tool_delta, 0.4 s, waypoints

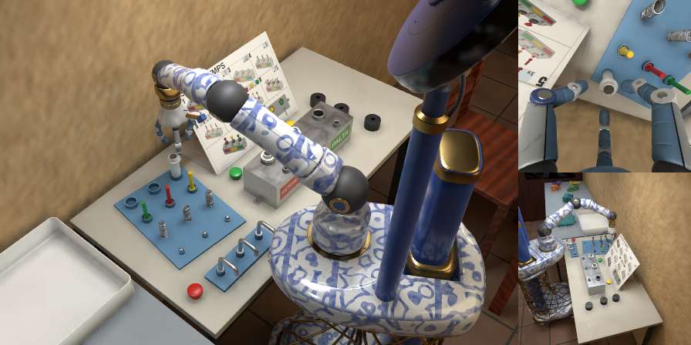R -258 1201 1285, 1 100 0, -73 1 -68, 56, tips 0 -36 146, 32 18 146, -32 18 146. Base. Camera 2153, -1 72 69, 100 1 0

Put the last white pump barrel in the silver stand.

R489515524500499500499t500500500i500500500m500500500 B500500500
